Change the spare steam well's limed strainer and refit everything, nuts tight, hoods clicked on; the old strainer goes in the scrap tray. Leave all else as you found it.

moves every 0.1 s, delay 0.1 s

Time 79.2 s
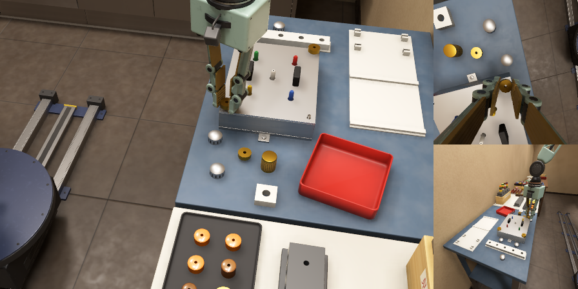C548 R503680440500600500412500548025e440497455

R500498500500458500500
R500498500500458500500
R500498500500458500500
R500498500500458500500
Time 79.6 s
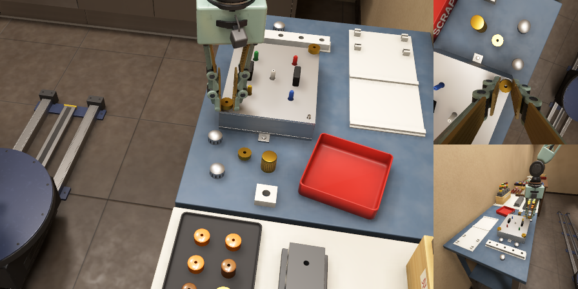C548 R503680440500600500401500488025e440497455

R500498500500458500500
R500497500500458500500
R500497500500458500500
R500497500500459500500
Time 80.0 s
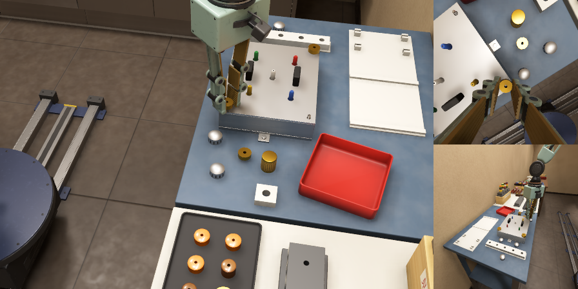C548 R503680440500600500426500433025e440497455

R500497500500469500500
R500497500500485500500
hold
hold
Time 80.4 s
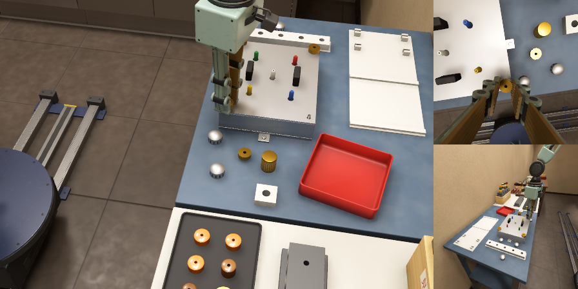C548 R502680440500600500454500411025e440497455

R501499500500500500510
R501500500500503500500
R501500500500517500500
R500500500500533500500
R499500500500541500500
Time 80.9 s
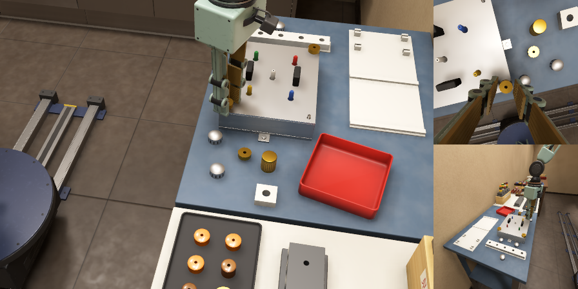C548 R503680440500600500441500420035e440497455

R499500500500542500500
R500500500500542500500
R500500500500542500500
R500500500500542500500
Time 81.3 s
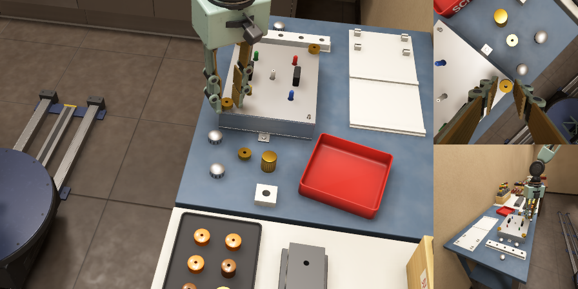C548 R503680440500600500405500469035e440497455

R500500500500542500500
R500500500500541500500
R500500500500542500500
R500500500500542500500
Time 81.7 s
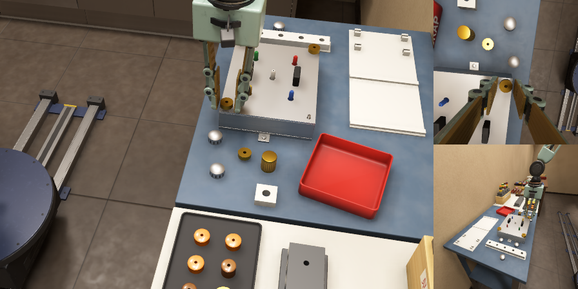C548 R503680440500600500404500529035e440497455

R500500500500542500500
R500500500500541500500
R500500500500541500500
R500500500500542500500
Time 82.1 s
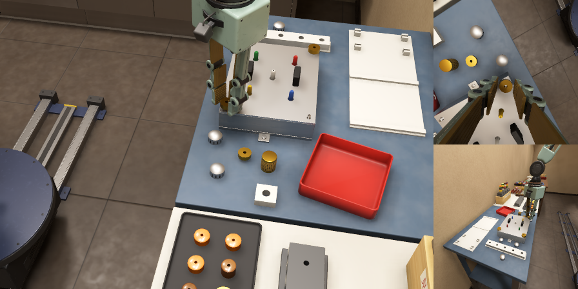C548 R503680440500600500438500579035e440497455

R500500500500542500500
R500500500500542500500
R500500500500542500500
R500500500500542500500
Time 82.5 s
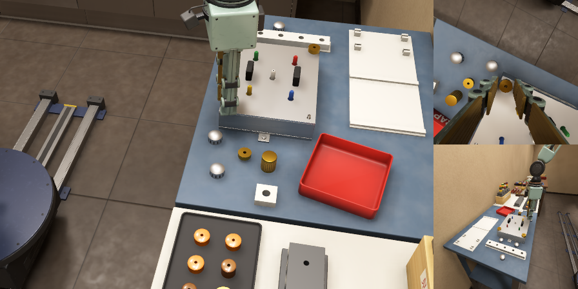C548 R503680440500600500503500600035e440497455

R500500500500541500500
R500500500500541500500
R500500500500542500500
R500500500500542500500
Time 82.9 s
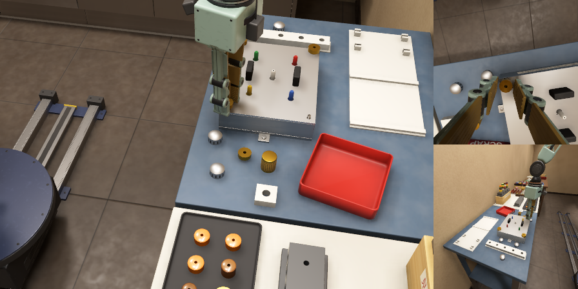C548 R503680440500600500559500580035e440497455

R500500500500542500500
R500500500501542500500
R500500500501541500500
R500500500500541500500
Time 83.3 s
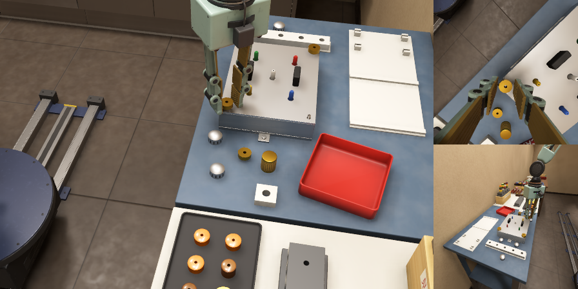C548 R503680440500600500592500539035e440497455

R500500500500542500500
R500500500500542500500
R500499500500542500500
R501500501500536500479
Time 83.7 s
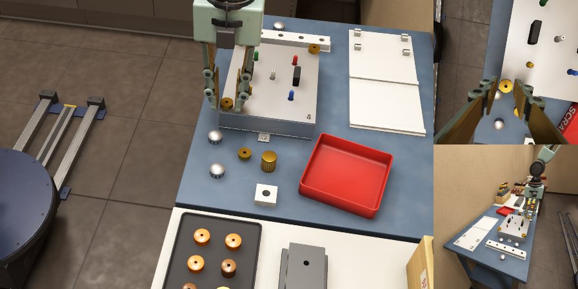C548 R502680440500600500598500478035e440497455

R500500500500521500500
hold
hold
R500500500
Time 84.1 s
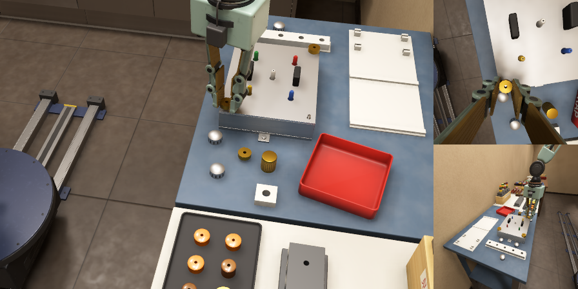C548 R503680440500600500589500454025e440497455

hold
R500500500500495500500
R500500500500480500500
R500500500500465500500
R500500499500459500500
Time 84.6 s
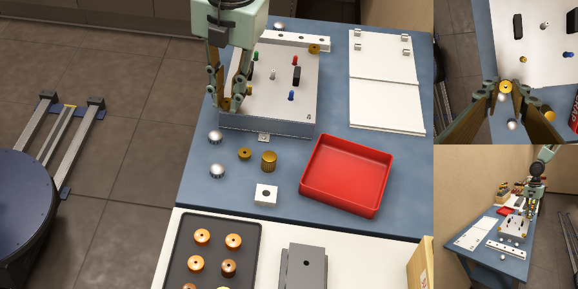C548 R503680440500600500594500465025e440497455

R500500499500458500500
R500500500500458500500
R500500500500458500500
R500499500500458500500
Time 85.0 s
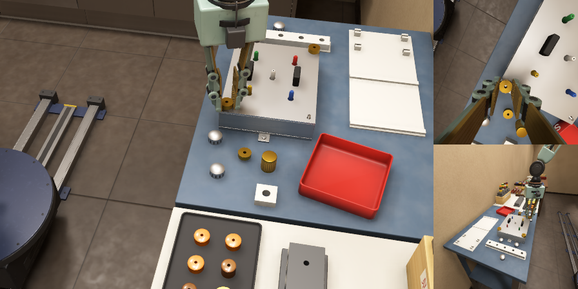C548 R503680440500600500595500532025e440497455

R500499499500459500500
R501499499500459500500
R501499500500458500500
R501499500500458500500
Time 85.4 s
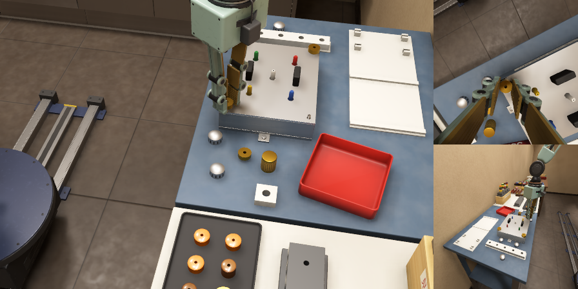C548 R502680440500600500560500580025e440497455

R501499500500458500500
R501499500500458500500
R501499500500458500500
R501499500500458500500
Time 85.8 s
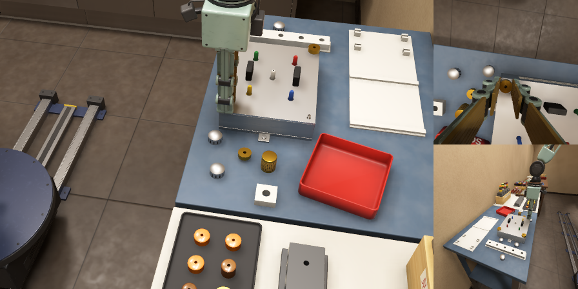C548 R502680440500600500510500599025e440497455

R501499500500458500500
R501499500500458500500
R501499500500459500500
R501498500500458500500
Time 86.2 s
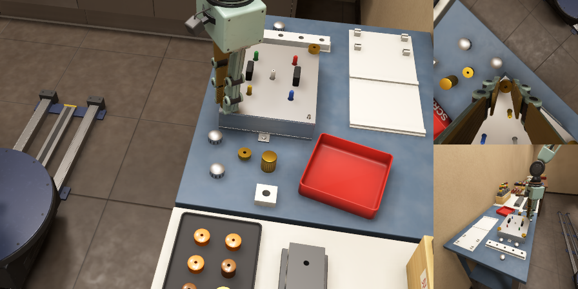C548 R502680440500600500445500583025e440496455

R501498500500458500500
R501498500500458500500
R501498500500458500500
R501498501500458500500
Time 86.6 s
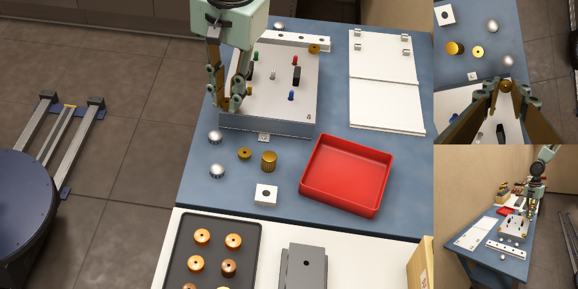C548 R502680440500600500410500543025e440496455

R500498501500459500500
R500498501500459500500
R500498500500458500500
R500498500500458500500
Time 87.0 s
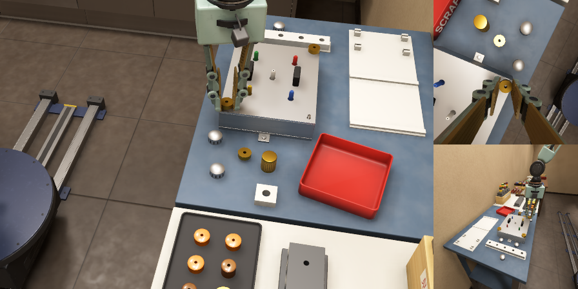C548 R503680440500600500401500484025e440496455

R500498501500458500500
R500498501500458500500
R500498501500458500500
R500498500500466500500
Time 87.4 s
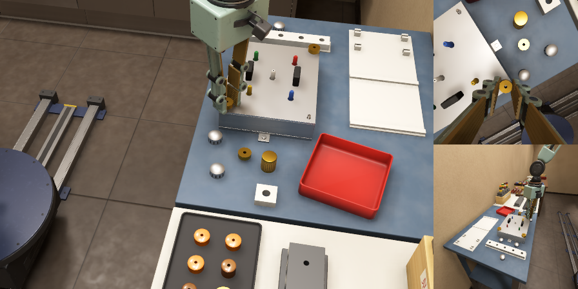C548 R503680440500600500429500430025e440496455

R500498500500482500500
hold
hold
R500499501500500500510
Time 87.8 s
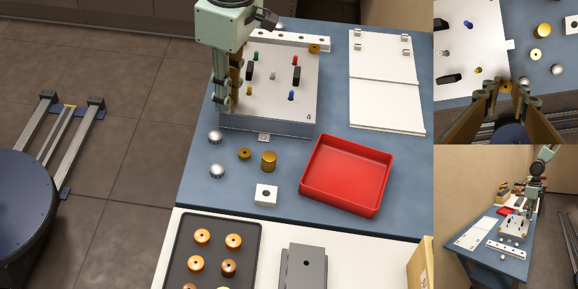C548 R503680440500600500454500411025e440496455

R500500500500503500500
R500500500500517500500
R500500500500533500500
R500500500500541500500
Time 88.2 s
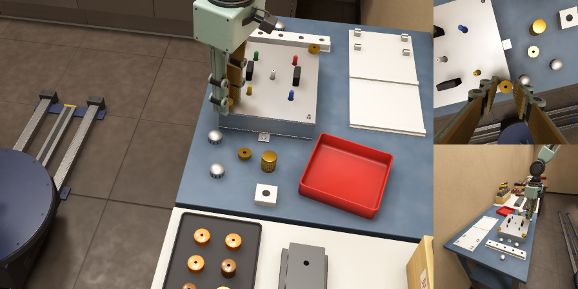C548 R503680440500600500435500424035e440496455

R500500500500542500500
R500500500500542500500
R500500500500542500500
R499500500500542500500
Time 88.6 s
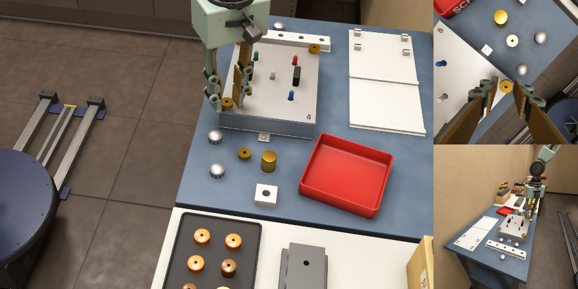C548 R503680440500600500405500469035e440496455

R499501500500541500500
R500500500500541500500
R500500500500542500500
R500500500500542500500
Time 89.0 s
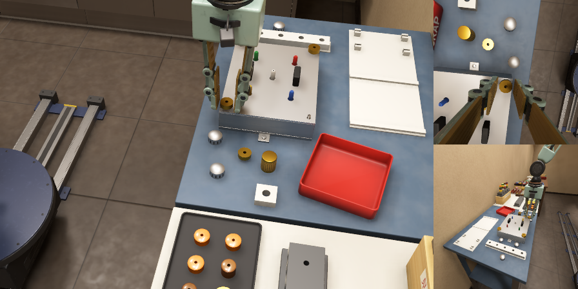C548 R503680440500600500404500529035e440496455

R500500500500542500500
R500500500501542500500
R500500500501541500500
R500500500500541500500
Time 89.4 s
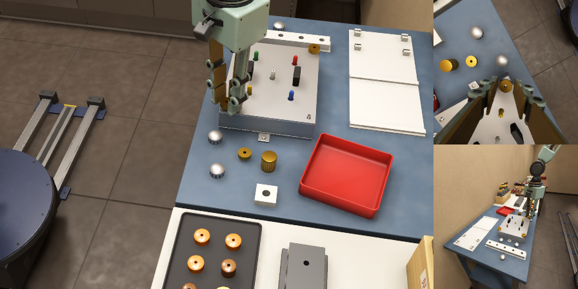C548 R502680440500600500439500579035e440496455

R500500501500542500500
R500500501500542500500
R500500500500542500500
R501500500500542500500
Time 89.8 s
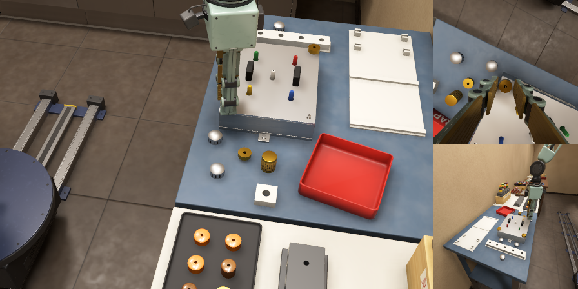C548 R503680440500600500495500600035e440496455

R500500500500542500500
R500500500500541500500
R500500500500541500500
R500500500500542500500
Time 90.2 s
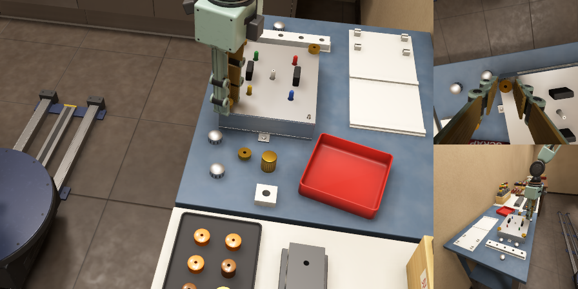C548 R503680440500600500553500585035e440496455

R500500499500542500500
R500500499501541500500
R500500500501541500500
R500500500500542500500
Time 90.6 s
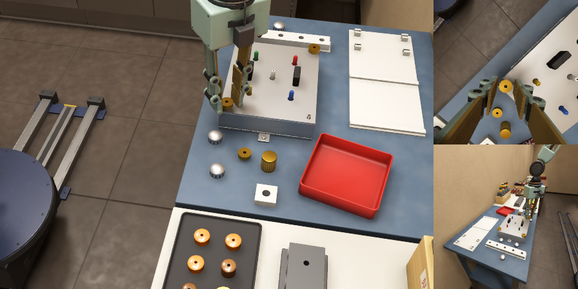C548 R503680440500600500592500539035e440497455

R500500501500542500500
R500500500500541500500
R500500500500542500500
R500500500500537500479
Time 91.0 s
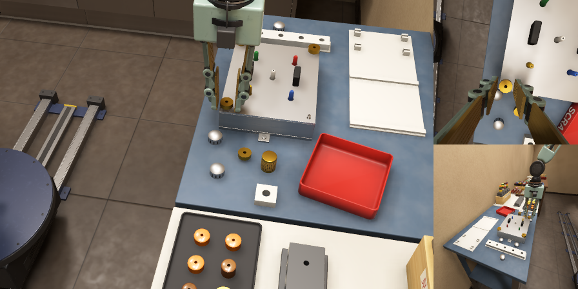C548 R503680440500600500598500479035e440497455

R500500500500521500500
R500500500500507500500
hold
R500500500
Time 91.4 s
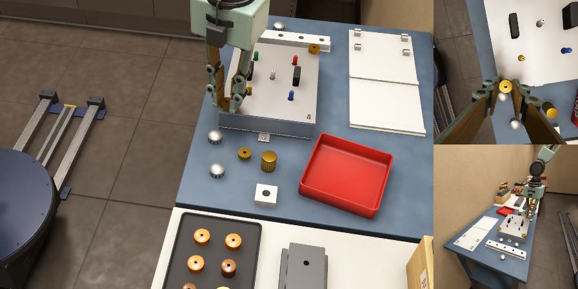C548 R503680440500600500588500453025e440497455

hold
R500500500500495500500
R500500500500479500500
R500500500500465500500
R500500500500459500500
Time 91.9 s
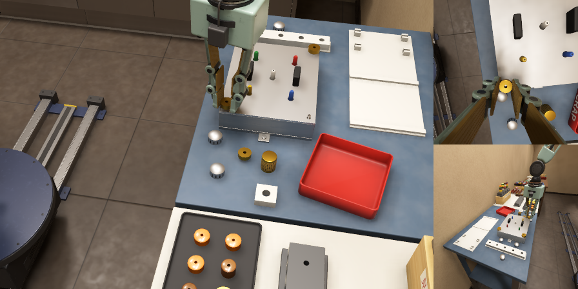C548 R503680440500600500594500465025e440497455

R500500500500458500500
R500500500500458500500
R500499500500458500500
R500499500500458500500
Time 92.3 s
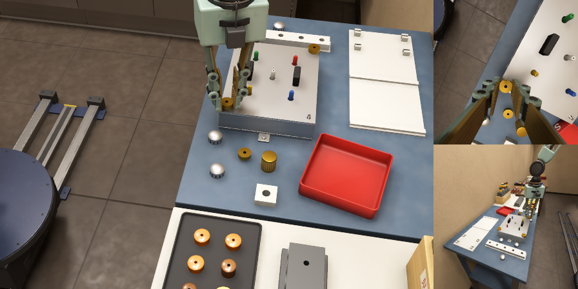C548 R503680440500600500597500524025e440497455

R500499500500458500500
R500499500500458500500
R500499500500458500500
R500499500500458500500
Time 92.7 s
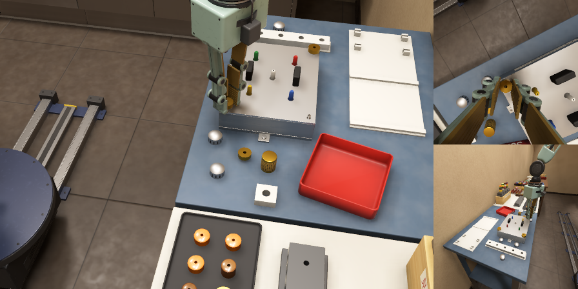C548 R503680440500600500565500576025e440497455

R500499500500459500500
R500499500500459500500
R500499500500458500500
R500499500500458500500
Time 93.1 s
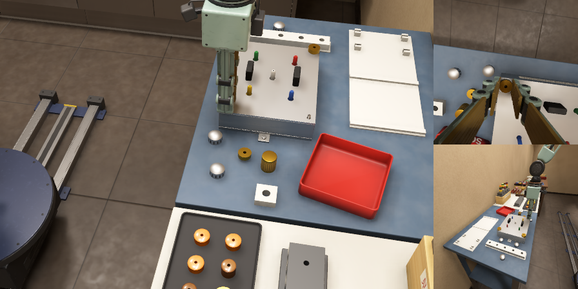C548 R503680440500600500510500599025e440496455

R500499500500458500500
R500499500500458500500
R500498500500459500500
R500498500500459500500
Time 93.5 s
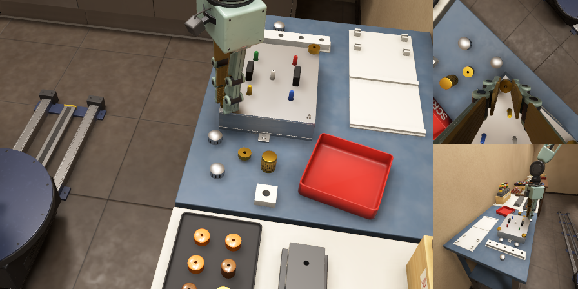C548 R503680440500600500451500587025e440496455

R500498500500458500500
R500498500500458500500
R500498500500458500500
R500498500500458500500
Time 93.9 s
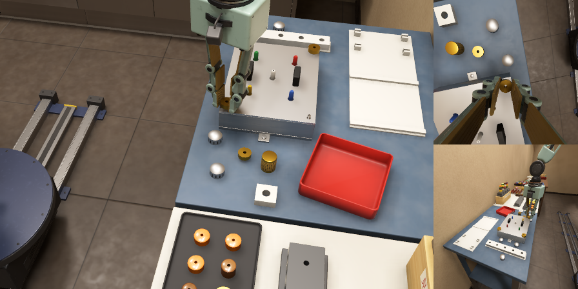C548 R503680440500600500410500543025e440496455

R500498500500458500500
R500498500500458500500
R500498500500458500500
R500498500500458500500
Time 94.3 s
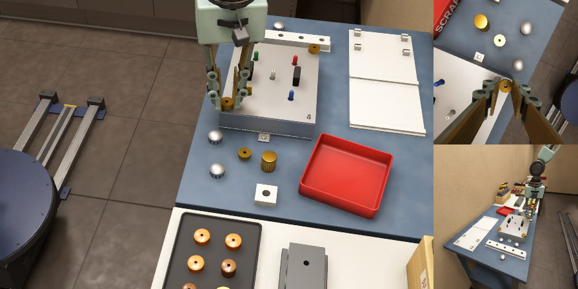C548 R503680440500600500401500483025e440496455

R500498500500458500500
R500498500500459500500
R500498500500458500500
R500498500500466500500
